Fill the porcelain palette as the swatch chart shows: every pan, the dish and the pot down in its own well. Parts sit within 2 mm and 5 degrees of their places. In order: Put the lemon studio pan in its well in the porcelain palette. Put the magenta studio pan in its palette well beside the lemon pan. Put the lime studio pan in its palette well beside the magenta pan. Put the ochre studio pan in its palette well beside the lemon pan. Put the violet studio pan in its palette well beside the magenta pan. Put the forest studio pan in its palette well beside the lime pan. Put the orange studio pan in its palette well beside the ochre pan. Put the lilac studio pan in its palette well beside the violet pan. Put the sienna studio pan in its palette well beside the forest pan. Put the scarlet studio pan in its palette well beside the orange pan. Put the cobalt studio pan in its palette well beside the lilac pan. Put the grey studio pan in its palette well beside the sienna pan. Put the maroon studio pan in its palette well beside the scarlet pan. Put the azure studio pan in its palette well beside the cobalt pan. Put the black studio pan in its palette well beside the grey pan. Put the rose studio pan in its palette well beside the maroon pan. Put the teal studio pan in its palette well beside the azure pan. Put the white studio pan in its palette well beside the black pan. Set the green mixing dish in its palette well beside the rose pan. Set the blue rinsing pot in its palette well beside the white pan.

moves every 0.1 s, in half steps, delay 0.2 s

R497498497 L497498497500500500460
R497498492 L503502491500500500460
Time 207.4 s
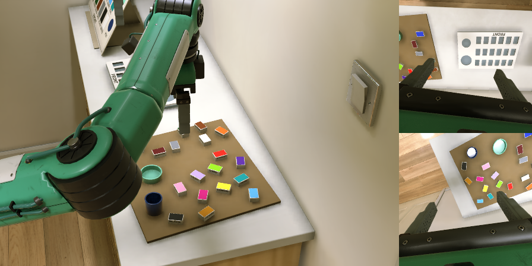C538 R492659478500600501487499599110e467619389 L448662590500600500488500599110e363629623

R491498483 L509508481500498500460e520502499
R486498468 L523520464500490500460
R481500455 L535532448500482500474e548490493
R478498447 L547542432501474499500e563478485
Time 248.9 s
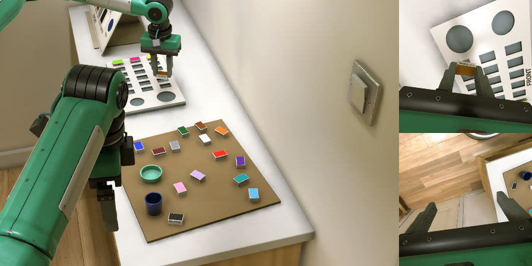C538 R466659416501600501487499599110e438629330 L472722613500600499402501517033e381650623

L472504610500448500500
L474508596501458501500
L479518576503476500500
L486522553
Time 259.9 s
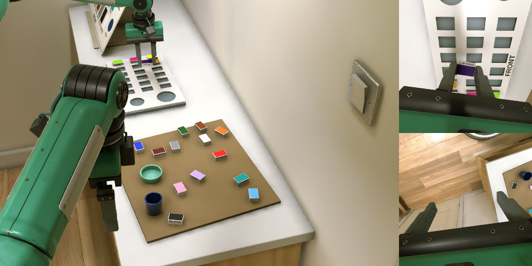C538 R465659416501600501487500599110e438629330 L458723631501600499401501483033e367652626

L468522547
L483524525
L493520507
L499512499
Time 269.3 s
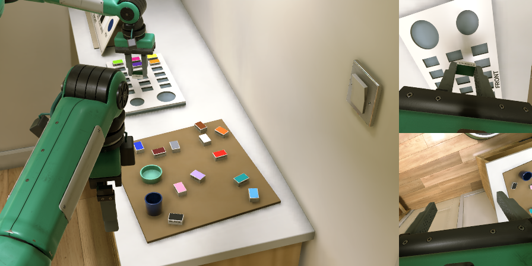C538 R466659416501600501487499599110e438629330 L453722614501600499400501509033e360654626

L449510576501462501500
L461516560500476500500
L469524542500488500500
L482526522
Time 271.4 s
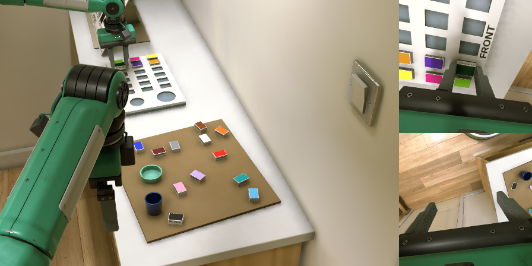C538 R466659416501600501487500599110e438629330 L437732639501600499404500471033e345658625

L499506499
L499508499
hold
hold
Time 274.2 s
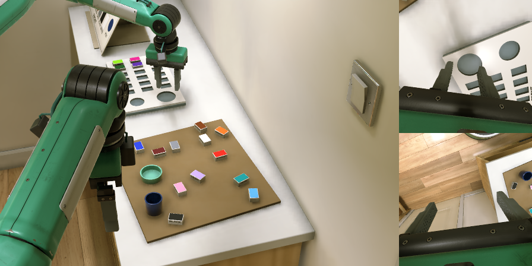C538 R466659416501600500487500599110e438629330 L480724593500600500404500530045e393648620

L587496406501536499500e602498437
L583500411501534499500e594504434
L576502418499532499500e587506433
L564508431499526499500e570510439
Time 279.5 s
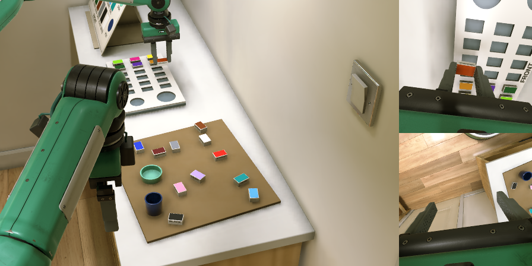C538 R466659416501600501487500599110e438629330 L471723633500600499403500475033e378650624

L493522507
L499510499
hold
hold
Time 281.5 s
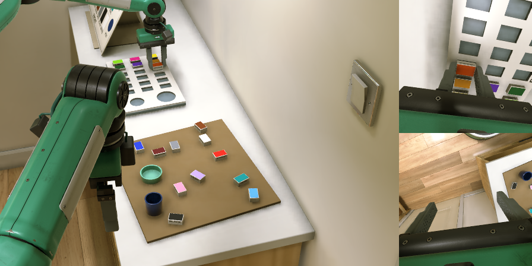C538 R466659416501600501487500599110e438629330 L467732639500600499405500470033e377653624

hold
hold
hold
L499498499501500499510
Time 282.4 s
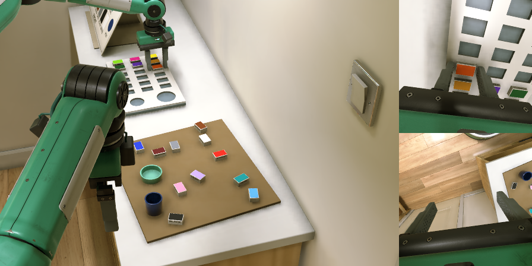C538 R466659416501600501487500599110e438629330 L467734639500600499404500470042e378653624

L497482497e506492500
L500468494e503488500
L505458474500504500500e501484499
L511458447500508500500e504488498
L522464414500516500500
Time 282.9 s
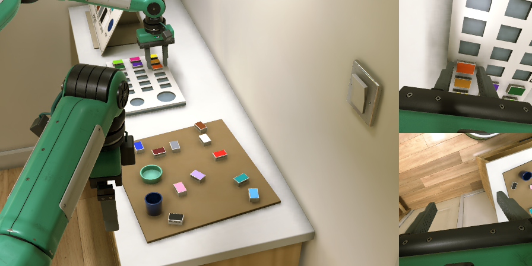C538 R466659416501600501487500599110e438628330 L467731639501600500405500470042e377652624

L527476391500524500500
L531486376500530500500
L532494371500530500503
L532498369500532500500e559488484
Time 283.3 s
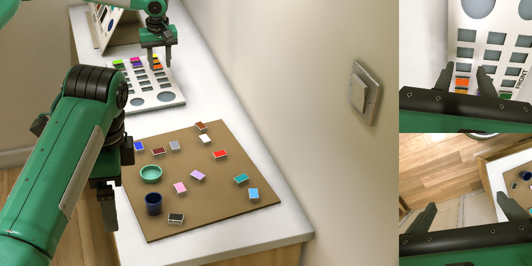C538 R466659416501600501487500599110e438629330 L471724623501600500402500481042e379650624

L532498369500530500500e566484479
L533496370500530500500e570482475
L532498369499530499500
L532498371499530499500
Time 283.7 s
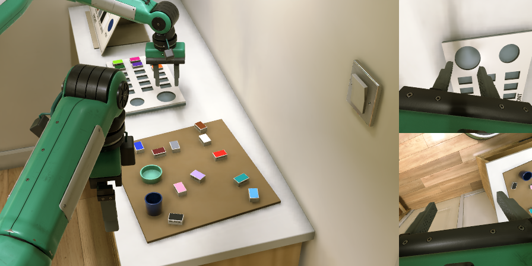C538 R466659416501600501487500599110e438629330 L478724597500600500400500503045e389648621

L531498373500530500500
L533496370500532500500e590492450
L533498370499532499500e586486446
L533498370499530499500
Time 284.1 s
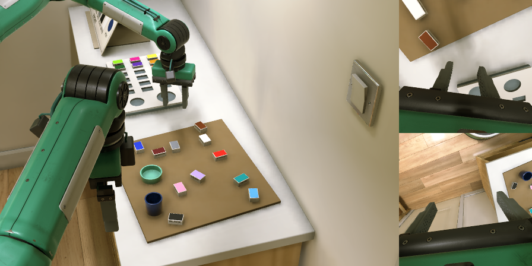C538 R466659416501600501487500599110e438629330 L485724569500600500403500525045e405646614

L531498373500530500500
L531498373500530500500e584500427
L529500377499530499500e579502423
L527502389499526499500e568504427
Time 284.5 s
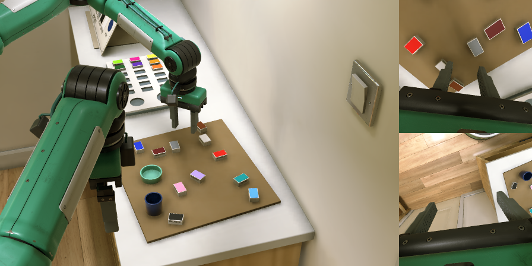C538 R466659416501600501487500599110e438629330 L491724542500600500411500546045e423644602

L522506403499522499500e558508431
L518512421499514499500
L513518441
L507522469500502500500
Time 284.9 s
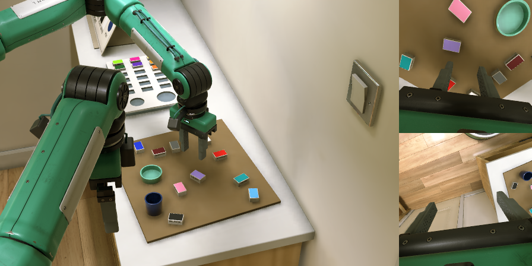C538 R466659415501600501487499599110e438629330 L497725519500600500422500562045e437644587

L501520490
L500510500
hold
hold
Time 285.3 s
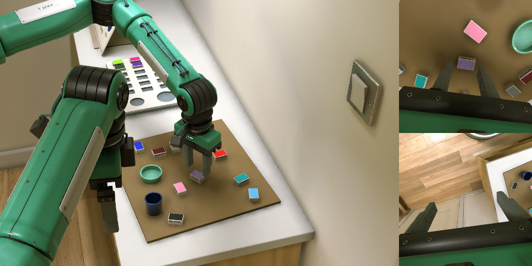C538 R466659415501600501487499599110e438629330 L499729510500600500424500565045e442647580

hold
hold
L496500502
L496500504
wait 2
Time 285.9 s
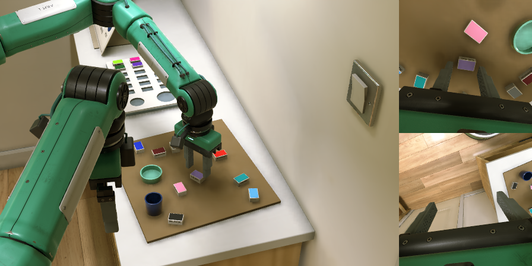C538 R466659415501600501487499599110e438629330 L499730510500600500424501565045e442648580

hold
L497506500
L497514500
L497520500
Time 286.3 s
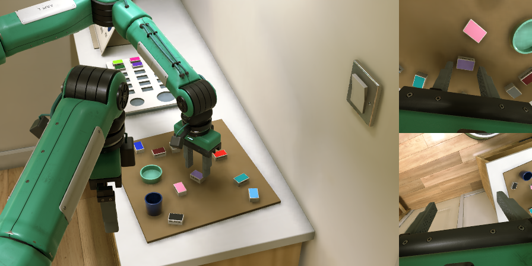C538 R466659415501600501487499599110e438629330 L499730511500600500424501565045e442648581

L499518501
L499514501
L499508501
L497504500
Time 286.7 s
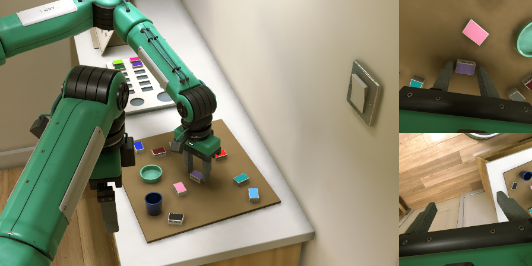C538 R466659415501600501487499599110e438629330 L499734511500600500424500565045e442650580

hold
hold
L499498501500500500480
hold
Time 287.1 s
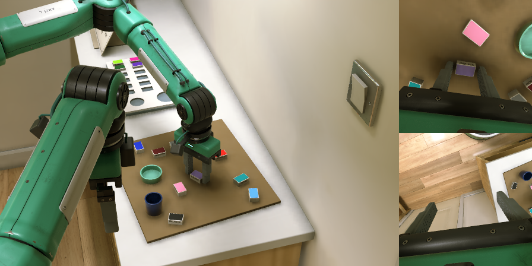C538 R466659415501600501487499599110e438629330 L499735511500600500424501565045e442651580

hold
hold
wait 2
L497482500
L497466503e496482504
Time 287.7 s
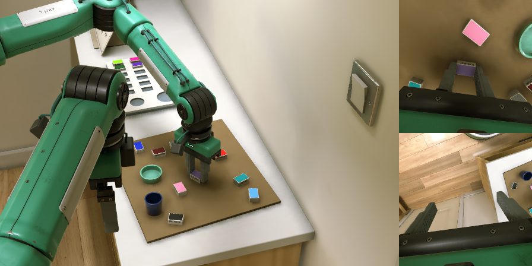C538 R466659415501600501487499599110e438629330 L499735511500600500424500565033e442651580

L492450517499498499500e487472517
L483444539500494500500e473470535
L470452573500484500500e454472556
L460468605500476500500
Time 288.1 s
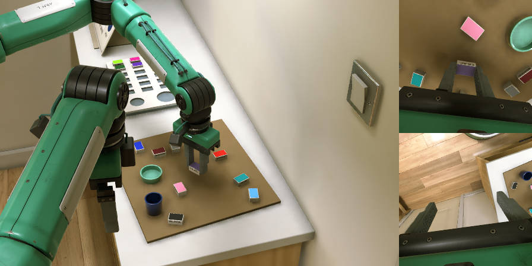C538 R466659415501600501487499599110e438628330 L498728513501600499423501564033e441647582

L452484622499472501500
L451490626499470501500e415500582
L450496628501468501500e411498576
L450498628501468501500e411506567
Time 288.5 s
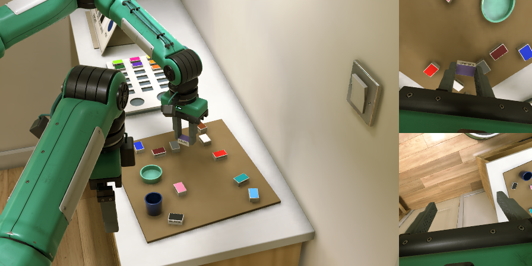C538 R466659416501600501487499599110e438629330 L489722538501600499412501547033e423643602

L448502627501468501500e408510562
L451498626500470500500e407510553
L451498626500470500500e404510548
L450500628501468501500e408516540
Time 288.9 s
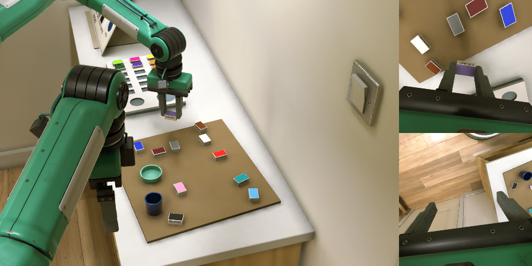C538 R466659416501600501487499599110e438629330 L480722561501600499404501529033e408644613

L451498624501468501500e412518533
L450498625501468501500e412516527
L450498625500470500500e417516522
L451498624500470500500e426516516
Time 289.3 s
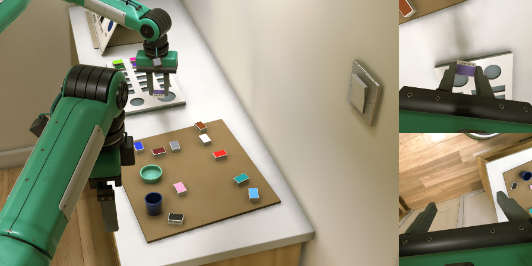C538 R466659416501600501487499599110e438629330 L470722588500600499400500506033e387647622

L451498624501470501500e432514511
L452502622501470501500e444516508
L457504608501472501500e455512505
L461510595503476500500
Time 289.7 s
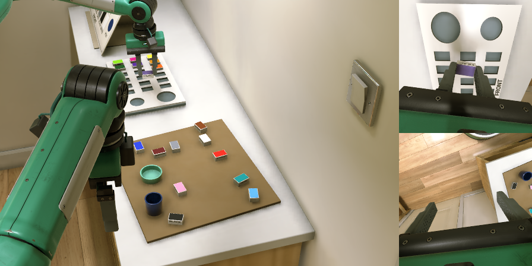C538 R465659416501600501487500599110e438629330 L461722615500600499401500484033e370650625

L470518573501486499500
L478524553
L488524527
L496522507
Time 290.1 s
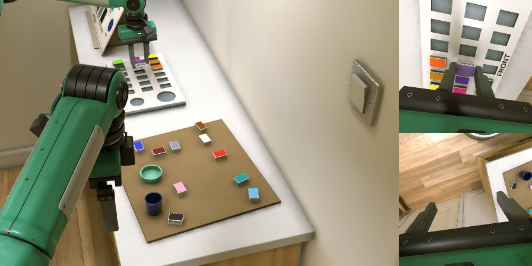C538 R465659416501600501487500599110e438629330 L453726635501600499405500470033e361653626

L499512499
hold
hold
hold
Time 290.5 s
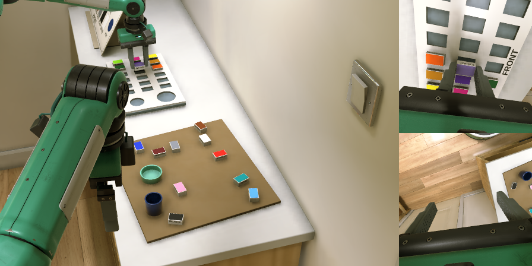C538 R466659416501600501487500599110e438629330 L453730636501600499404501470033e361654626

hold
L498496496
L500496494
L500496494
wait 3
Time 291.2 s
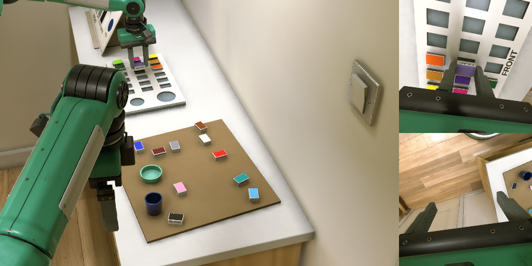C538 R466659416501600501487500599110e438629330 L453729635501600499404501470033e361654626

L499504499
L499510499
L499510499
L499508499
L497506497
